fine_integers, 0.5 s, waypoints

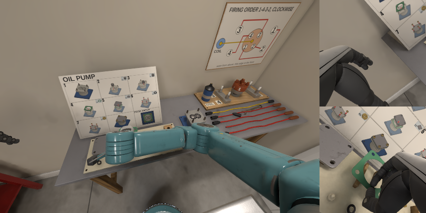R 416 53 33, 0 0 -100, 100 -6 0, 0, tips 18 35 107, 19 55 108, 6 44 65. L 398 410 150, 0 0 -100, -100 0 0, 96, tips 15 12 123, 21 -106 124, 4 -106 125. Base. Head -14 44. Camera 170 -19 480, 69 -18 -70, -25 -97 0
41552,5316,3264,22829,21554,0,0,1778,3527,10660,1870,5520,10770,648,4372,6543,39832,41019,15045,22222,-22203,16,9600,1521,1198,12310,2118,-10567,12423,409,-10621,12529,0,0,0,-2486,7754

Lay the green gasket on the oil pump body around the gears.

43741,-6072,6057,17640,26001,-30,43,1795,3860,10505,1948,5170,10601,643,4372,6528,39817,40965,15061,22225,-22205,6,9600,1521,1198,12310,2118,-10567,12423,409,-10621,12529,4,-1,-1,-2483,7757
